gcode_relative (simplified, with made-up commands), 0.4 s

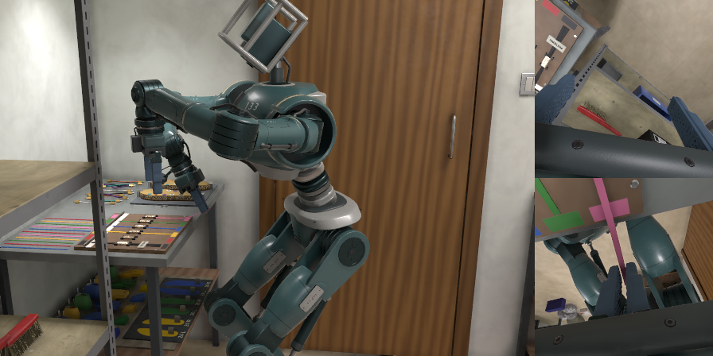R 211 -154 51, -39 20 -90, -45 -89 -1, 7. L 401 162 231, 0 0 -100, 0 100 0, 110. Base. Camera 582 1465 582, -33 -91 -26, -94 34 0

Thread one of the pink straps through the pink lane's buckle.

T1 G91 G1 X29.1 Y-14.9 Z-15.0 A-5.2 B-9.9 C0.5 S7.4
